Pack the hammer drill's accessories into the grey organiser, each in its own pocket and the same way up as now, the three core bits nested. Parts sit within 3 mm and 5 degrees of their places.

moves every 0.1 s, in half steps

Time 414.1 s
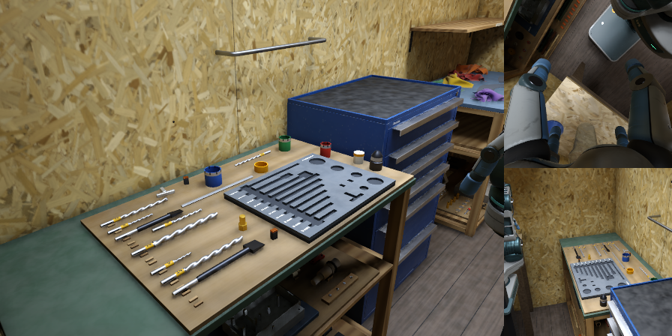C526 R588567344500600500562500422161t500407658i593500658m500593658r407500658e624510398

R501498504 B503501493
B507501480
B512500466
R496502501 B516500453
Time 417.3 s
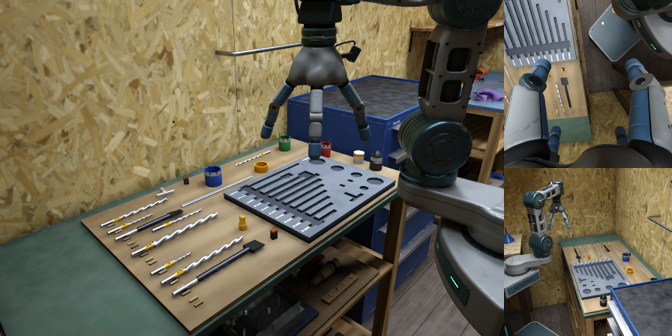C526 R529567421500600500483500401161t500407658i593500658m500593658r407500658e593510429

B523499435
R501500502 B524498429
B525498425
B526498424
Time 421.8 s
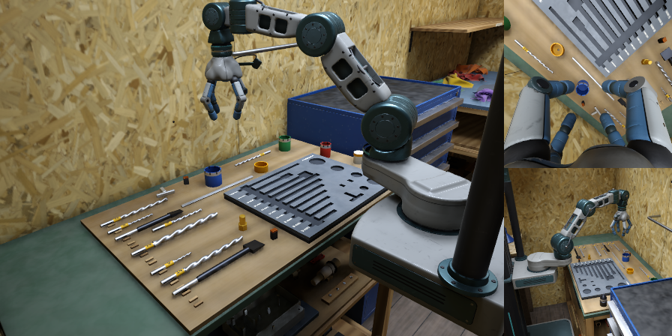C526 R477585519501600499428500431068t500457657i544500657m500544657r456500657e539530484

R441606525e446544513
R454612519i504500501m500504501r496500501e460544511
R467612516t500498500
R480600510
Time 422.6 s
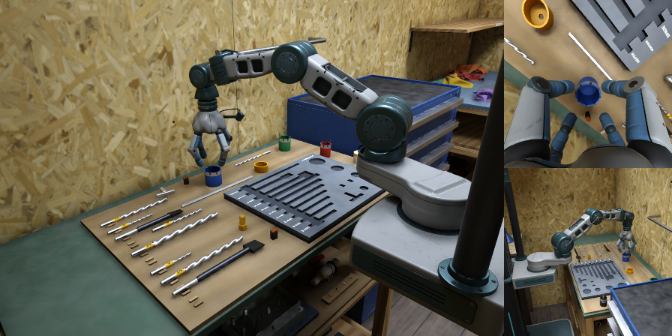C526 R465624524500600500428500431070t500455657i545500657m500545657r455500657e526545489

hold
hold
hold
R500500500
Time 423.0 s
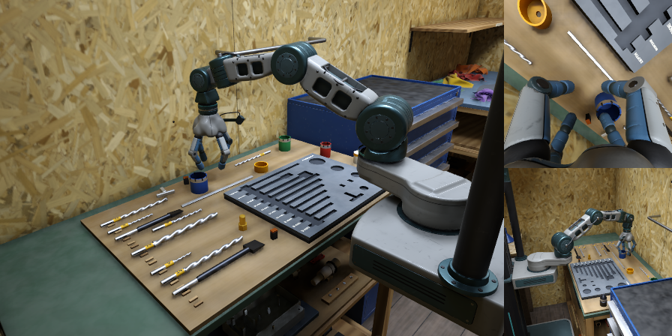C526 R465625524500600500428500431070t500455657i545500657m500545657r455500657e527545489

R494500493
R485504483
R476512476
R473524472
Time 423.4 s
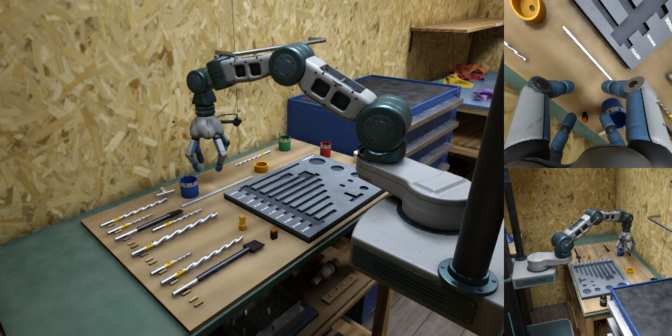C526 R463626522500600500428500431070t500455657i545500657m500545657r455500657e525546487

R479532479
R488534489
R496536495
R500542500m500506503
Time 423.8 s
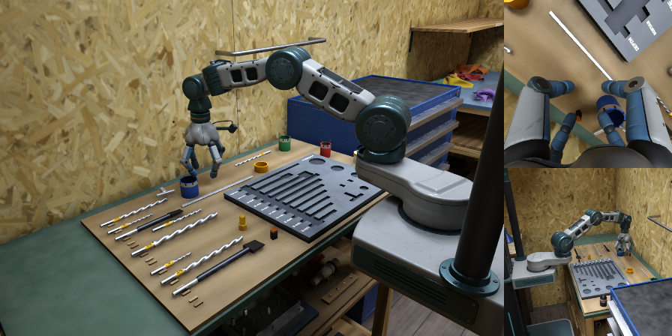C526 R459630518498600500428498431063t500455657i545500657m500538654r455500657e522548486

R504544501m500509505
Rm500513506
R506538498502502491500m500518508
R501534496m500525510
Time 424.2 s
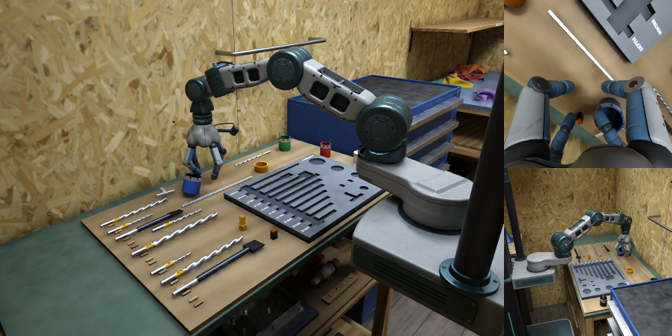C526 R460632519497600499427497432052t500455657i545500657m500526650r455500657e523549488

Rm500534511
R496506493m500519504
R502486499m500503500
R501474502m500494498
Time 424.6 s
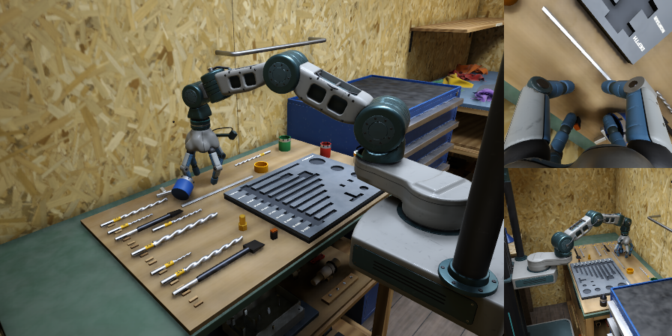C526 R459635518500600500427500431081t500455657i545500657m500555660r455500657e521550486

R501460502m500491497
R502450501m500491497
R502450501
R500462500
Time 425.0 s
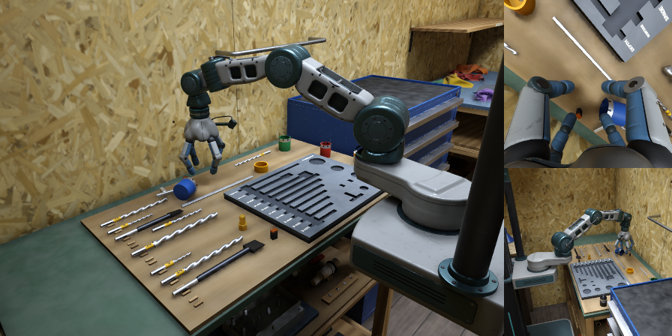C526 R459625518500600500427500431071t500455657i545500657m500545657r455500657e523546485

R500486500m500499500
R500512500
R500518500
R500510500
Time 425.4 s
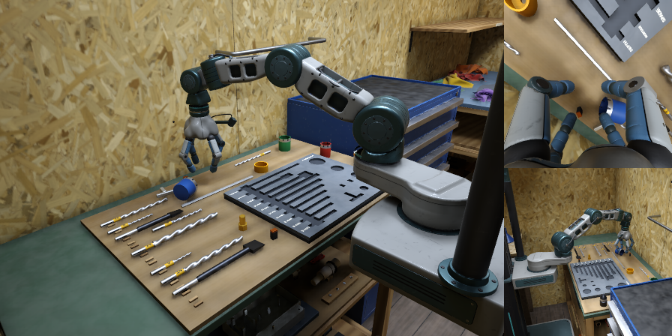C526 R459625518500600500427500431070t500455657i545500657m500544657r455500657e522546485

hold
hold
hold
R500482500
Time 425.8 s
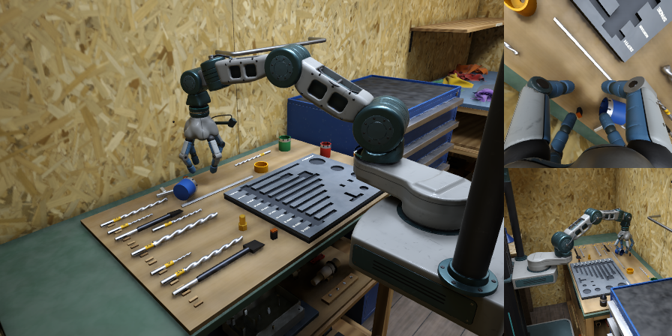C526 R460625518500600500427500431070t500455657i545500657m500544657r455500657e522546485

R497466497500502500500
R491452490496518501500
R487452485490536503500
R488464489490536503500
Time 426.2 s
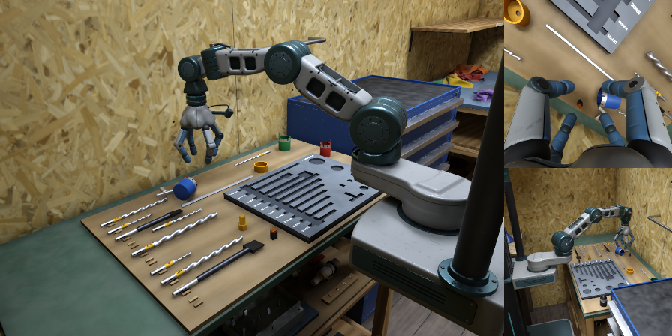C526 R457616516498600497417497444070t500455657i545500657m500544657r455500657e522544485

R493480490492530500500
R491488490494526500500
R491490490494524500500
R493492491494524502500e475520501
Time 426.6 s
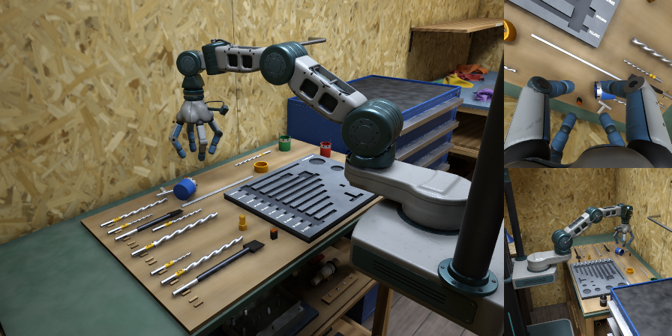C526 R455613514497600493408495461070t500455657i545500657m500544657r455500657e520545485

R498496494496516501500e482522501
R503500497
R506500498498502501500
hold
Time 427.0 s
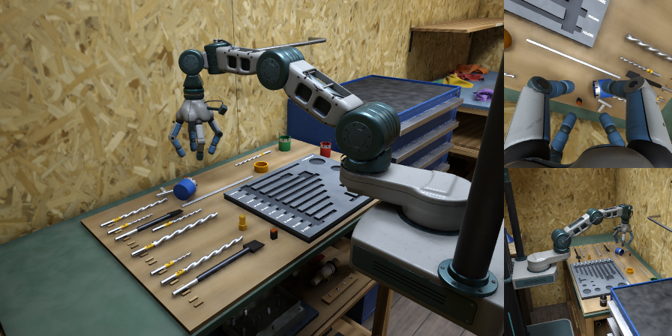C526 R455612513496600491406494467070t500455657i545500657m500544657r455500657e518548485

hold
hold
hold
R497504497498508501500e503478489
R493508491497518503500e506470484
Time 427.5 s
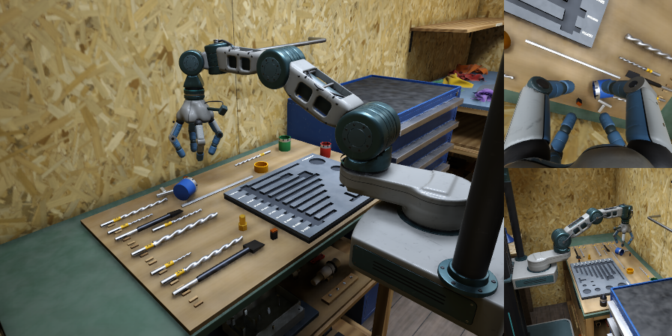C526 R455612513496600491406493467070t500455657i545500657m500544657r455500657e518546485

R490512486497530503500e504476486
R487518485495540504500e503486489
R484522482491548505500e501488489
R483524478489552505500e501488489
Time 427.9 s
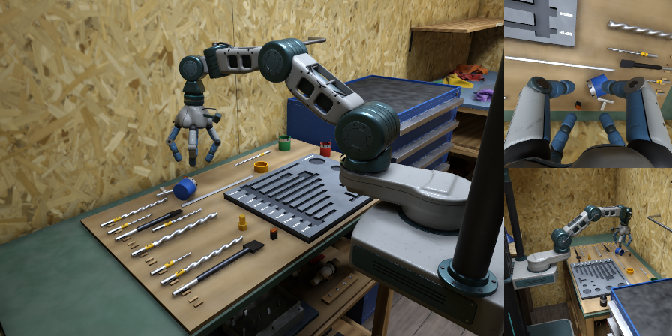C526 R453616509490599488401490496070t500455657i545500657m500544657r455500657e519542482

R483522478489550505500e502490491
R487520483489544505500e502492493
R490514486490532503500e503496497
R493510490494522502500
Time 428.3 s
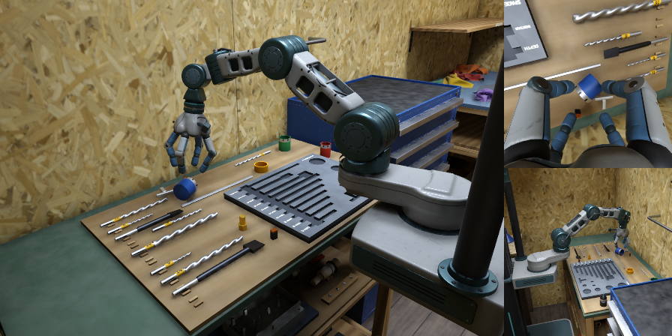C526 R449620505483597485405488528070t500455657i545500657m500544657r455500657e519540480

R496508495496512501500
hold
R500500500
hold
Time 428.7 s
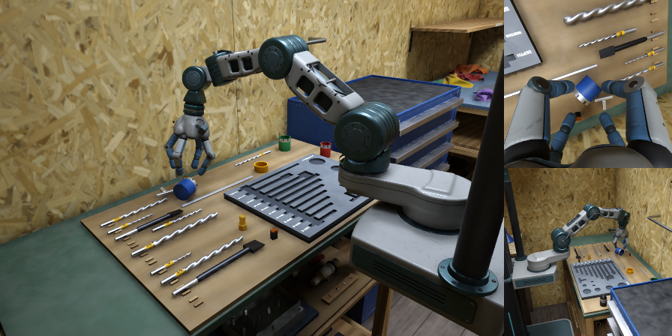C526 R449621505482597484407488534070t500455657i545500657m500544657r455500657e519540480

hold
Rt500498501i504500501m500503501r496500501
Rt500486504i521500503m500515504r479500503
Rt500472504i547500500m500531504r453500500
Rt500462500i564500487m500542500r436500487
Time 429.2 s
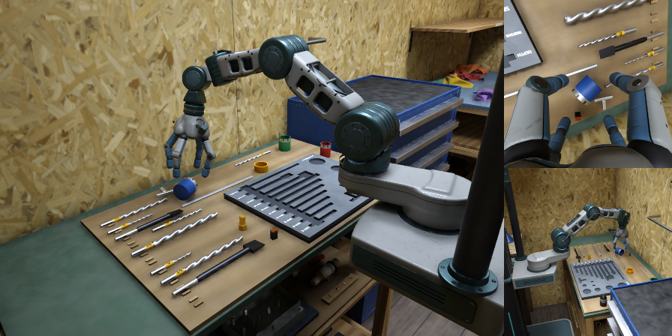C526 R449621505482597484407488534109t500436662i573500661m500563661r427500661e519540480

Rt500466497i559500479r441500479
Rt500478496i538500480m500523496r462500480
Ri519500487r481500487
Ri508500493
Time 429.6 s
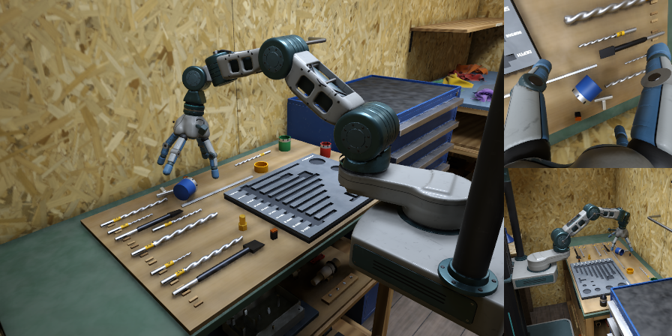C526 R449621505482597484407488534161t500407658i621500640m500592658r379500640e519540480

Ri504500497r496500497
Rt500512500m500489500
hold
Rt500511499m500489499
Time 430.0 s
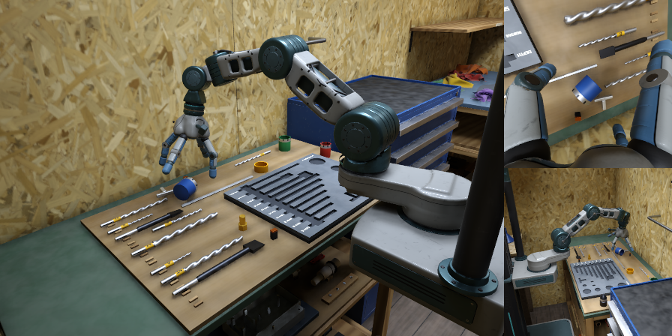C526 R449621505482597484407488534150t500417658i624500638m500585658r376500638e519540480

Rt500510499m500491499
Rt500511500m500490500
Rt500512500m500488500
Rt500512500m500488500
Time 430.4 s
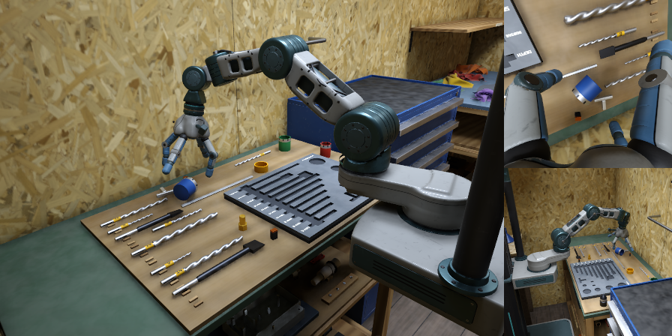C526 R449621505482597484407488534122t500431657i624500638m500572658r376500638e519540480

Rt500512500m500489500
Rt500512500m500489500
Rt500512500m500489500
Rt500512500m500489500
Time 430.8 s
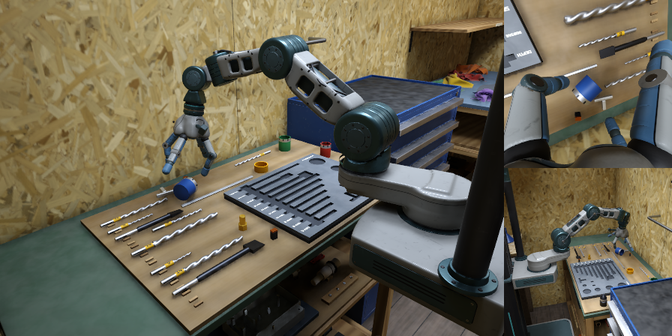C526 R449621505482597484407488534094t500446657i624500638m500559658r376500638e519540480

Rt500511500m500488500
Rt500505500m500488500
Rt500501500m500499500
Rt500508498i499500501m500490498r501500501
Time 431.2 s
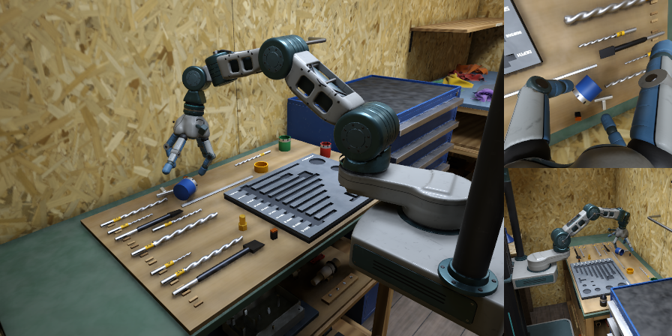C526 R449621505482597484407488534077t500453657i624500638m500549658r376500638e519540480

Rt500502500i499500500m500496500r501500500
Rt500506499i499500501m500489498r501500501
Rt500498501i501500499m500500501r499500499
Ri501500499m500501500r499500499
hold
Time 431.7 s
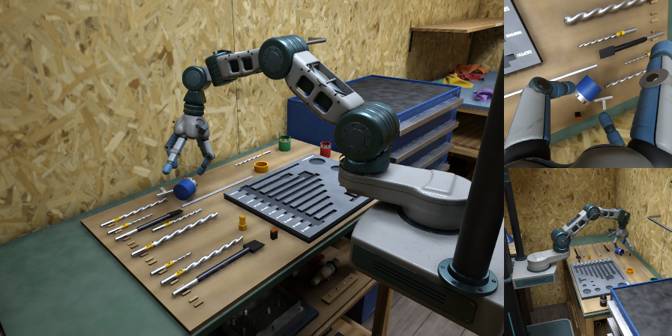C526 R449621505482597484407488534067t500457657i624500638m500543657r376500638e519540480

hold
hold
R498514499
R495528495
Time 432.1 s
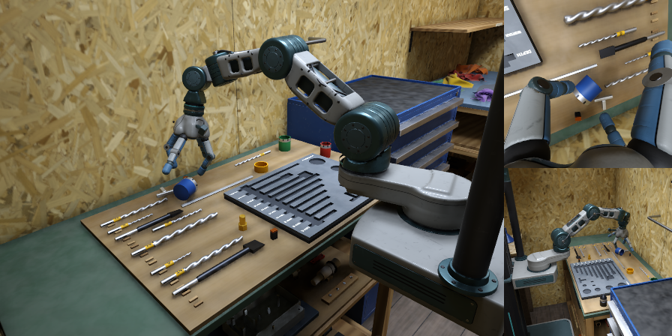C526 R449622505482597484407488534070t500456657i624500638m500545657r376500638e519541481

R491538492
R492538494502502499500
R492540494
R492540494
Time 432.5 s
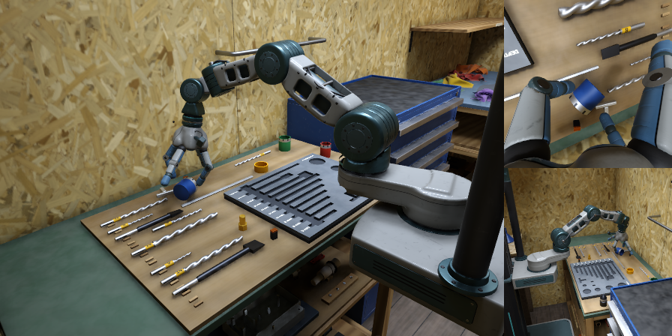C526 R447630503482597484407488534070t500456657i624500638m500545657r376500638e516543480

R492538494
R495532495501500502500
R497518497
hold
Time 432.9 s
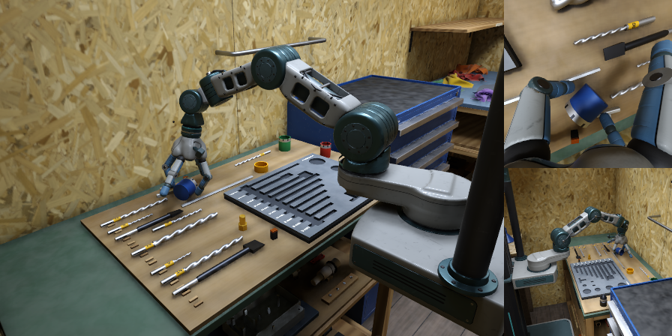C526 R446637502482597485407488534070t500456657i624500638m500545657r376500638e515546480

hold
hold
R500500500t500505500m500496500
hold
Rt500505500m500496500
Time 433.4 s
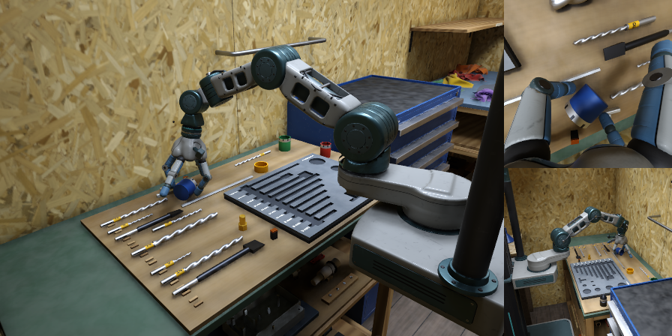C526 R446637502482597485407488534064t500460658i624500638m500542657r376500638e515546480

Rt500505500m500496500
Rt500505500m500496500
Rt500505500m500496500
Rt500501500m500496500
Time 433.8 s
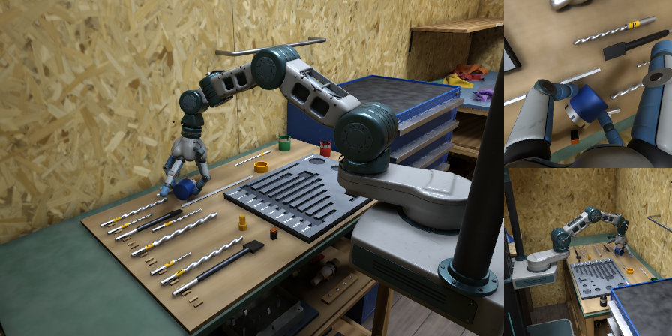C526 R446637502482597485407488534055t500464658i624500638m500538657r376500638e515546480

Rt500499500m500496501
Rt500505499i499500501m500495499r501500501
Rt500515495i496500504m500483494r504500504
Rt500523491i493500506m500472487r507500506
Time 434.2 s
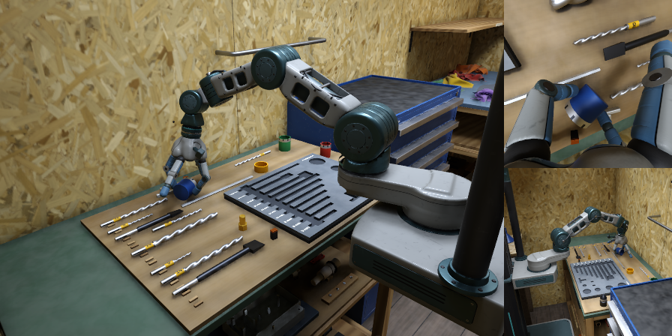C526 R446637502482597485407488534051t500466658i623500639m500536658r377500639e515546480

Rt500523490m500468485
Rt500523490i493500505m500467484r507500505
Ri493500505r507500505
Ri493500505r507500505
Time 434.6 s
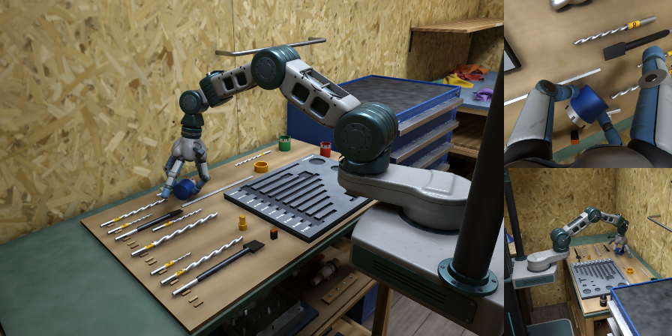C526 R446637502482597485407488534049t500467657i615500645m500535657r385500645e515546480

Ri493500505r507500505
R499492498501500498500i493500505r507500505
R501482496505500495500i493500504r507500504
R504466491508500491500i493500504r507500504
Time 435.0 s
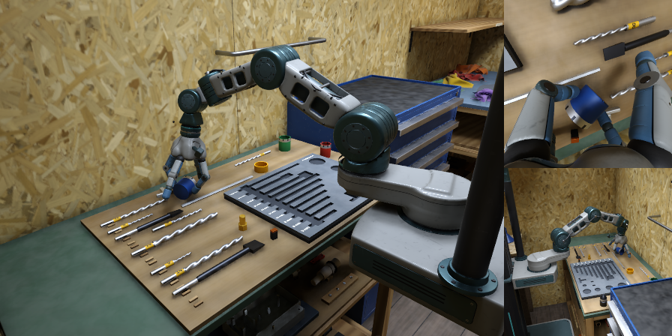C526 R446636502483598486407489534049t500467657i607500651m500535657r393500651e514545479

R506454486511502487500i493500504r507500504
R506444484514502484500i493500504r507500504
R506442484514502484500
R506448484512500484500
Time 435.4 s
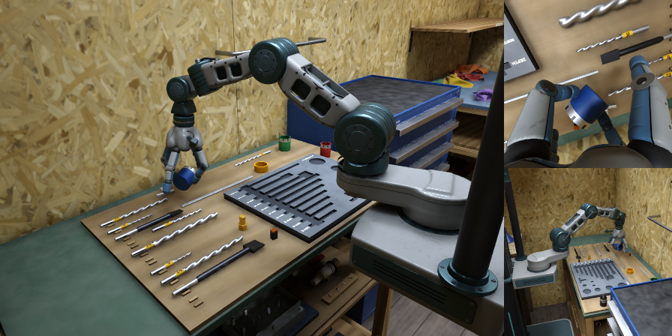C526 R447626499493600495406496534049t500467657i599500655m500535657r401500655e513540471

R505456488511500487500
R502470491508500491500
hold
hold
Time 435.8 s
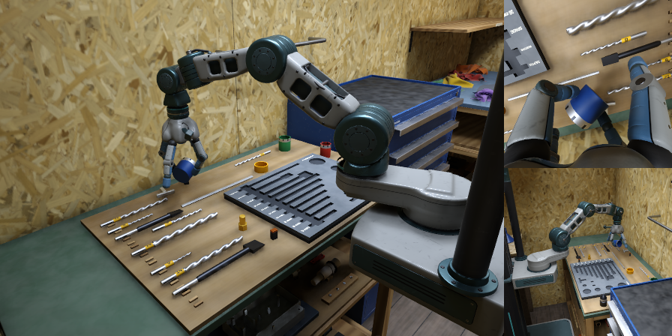C526 R448620497500600500406500534049t500467657i598500656m500535657r402500656e512539466

hold
hold
R512498484500496500500
R522500467500488500500
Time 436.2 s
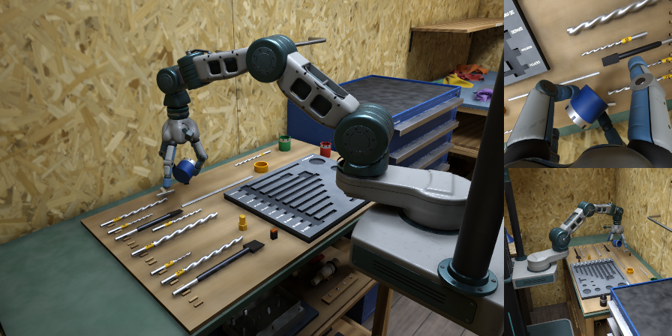C526 R449620496500600500406500533049t500467657i598500656m500535657r402500656e512538466

R535500446500480500500
R545500431500474500500
R552500421500470500500
R556500413499468498500
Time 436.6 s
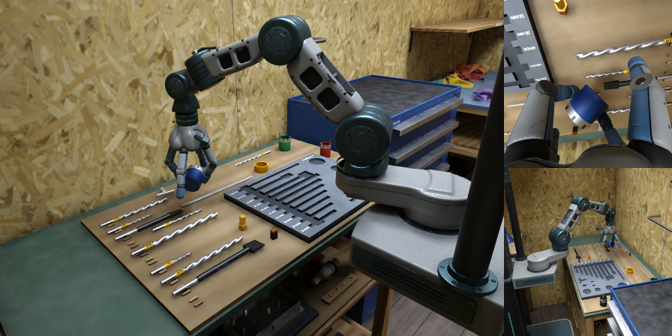C526 R457621483499600501401499516049t500467657i598500656m500535657r402500656e519527458

R556502413499466498500
R556504413499466498500
R558504413499466498500
R558502411499466498500
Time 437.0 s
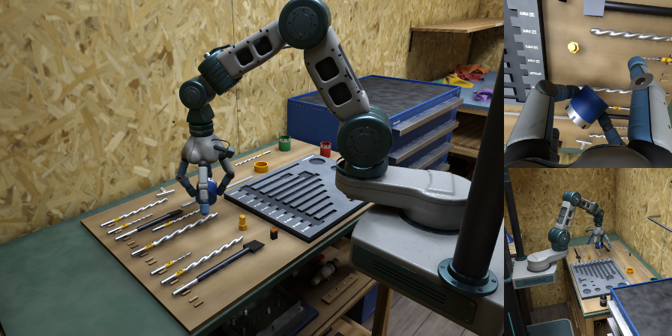C526 R469622464500600501400500491049t500467657i598500656m500535657r402500656e529518448

R556502411499466498500t500522491m500466483
R556502411498468499500
R556502413498468499500
R556502413499466498500
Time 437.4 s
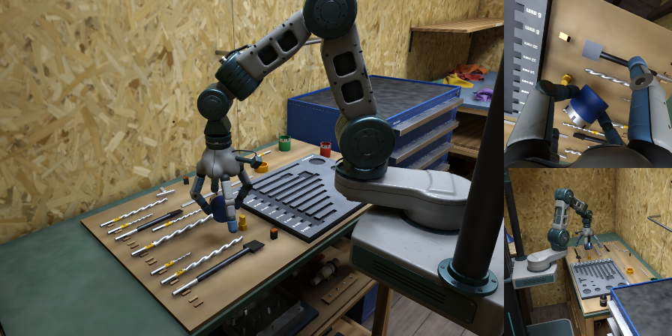C526 R481623445499600500406500467049t500467657i598500656m500535657r402500656e539514440

R556504413500466500500
R555504414500468500500
R557502415499468498500
R553502416499468498500
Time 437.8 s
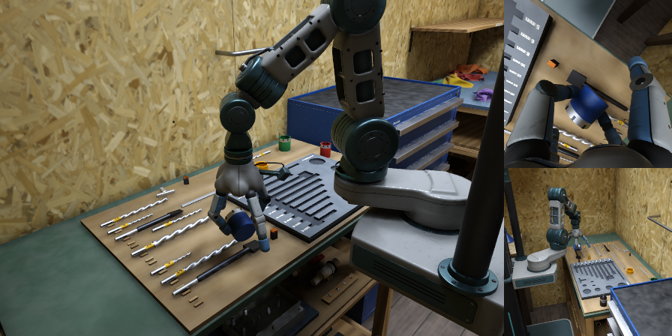C526 R493624427499600501416500445049t500467657i598500656m500535657r402500656e547511434

R546502429499472498500
R536502444499480498500
R523504464502488501500
R513504480509492508500
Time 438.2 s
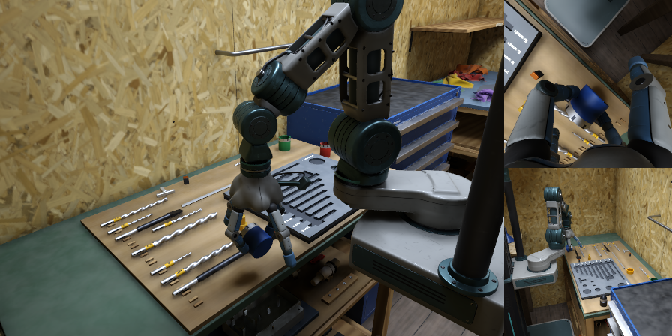C526 R501625415499600502426500433049t500467657i598500656m500535657r402500656e552510430

R508504491515496515500e513500496
R505506496520500519500e504502507
R504510499523500523500e491504507
R503510497526500526500e484506488
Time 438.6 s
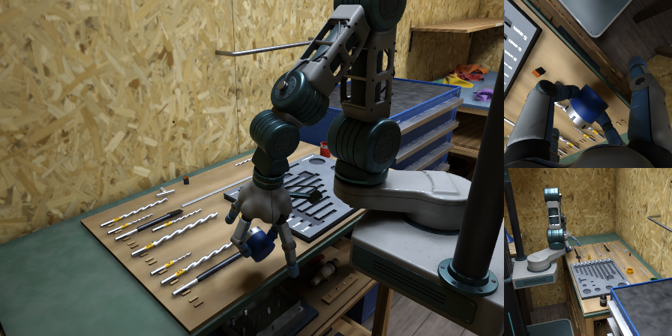C526 R502626414488598513427500432049t500467657i598500656m500535657r402500656e553511430

R505510495529500527500e482508466
R504510493529500527500e484512442
R505512495529500527500e489516424
R505512495529498527500e494526412
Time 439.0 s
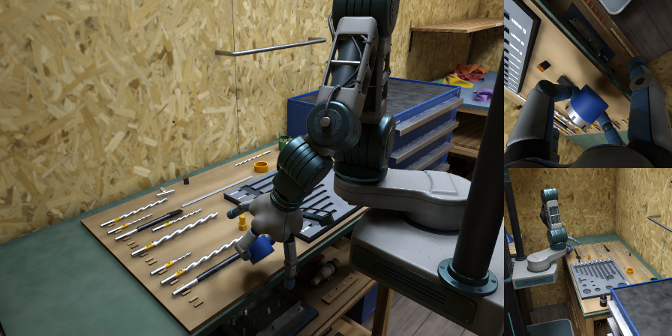C526 R501629414469589533427500432049t500467657i598500656m500535657r402500656e549513418

R505512496529498527500e500536406
R505512496529500527500
R503514497529500527500
R503514495529500527500
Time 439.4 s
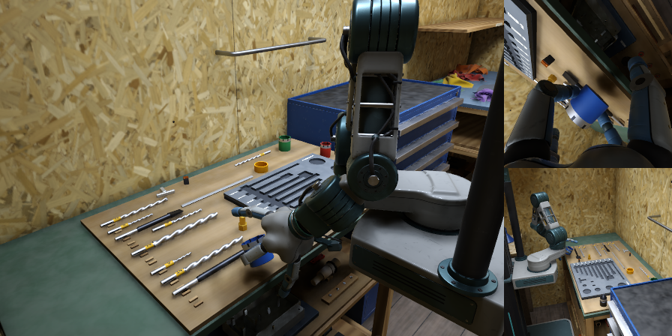C526 R502632413451570552427499432049t500467657i598500656m500535657r402500656e550522396

R505514496528500525500e534580428
R506514498528500525500
R505516503529500527500
R502514493529498527500
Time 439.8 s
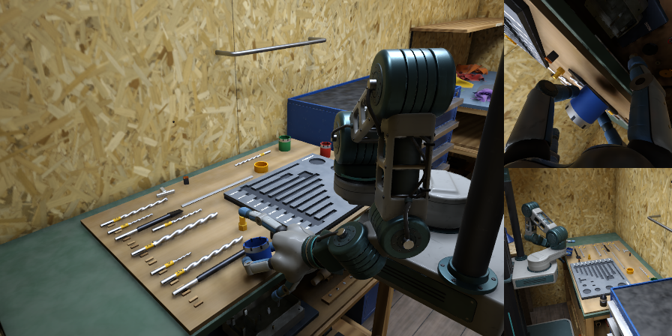C526 R502634413439547564427499432049t500467657i598500656m500535657r402500656e556539378

R503512495526498524500
R503510503522500521500e523578435
R502512501514500513500
R501514498505500505500
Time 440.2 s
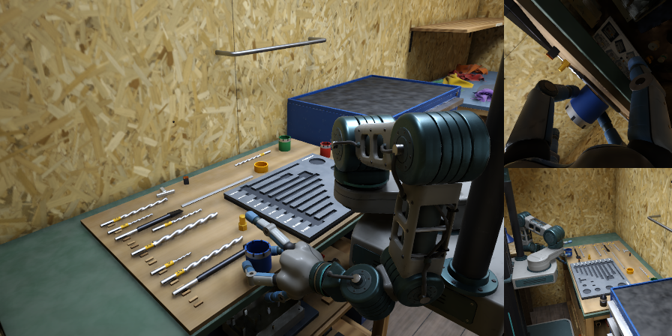C526 R502636413434527570427500431049t500467657i598500656m500535657r402500656e562555365

R501514502t500521492m500466482
R500516500500500500500
R499512498
hold
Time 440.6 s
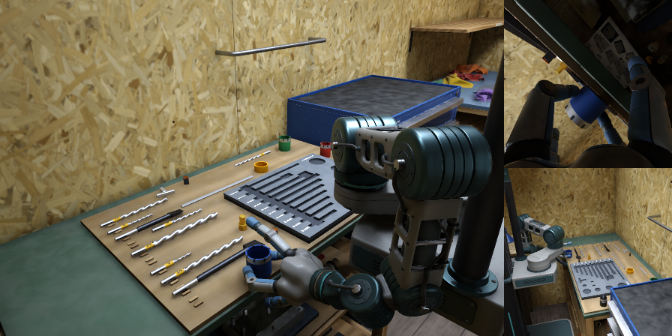C526 R502640413433525570427500431049t500467657i598500656m500534657r402500656e562559363

hold
Rt500521491m500469484
Rt500510496m500484494
Rt500499500m500501500
Rt500498500m500502500
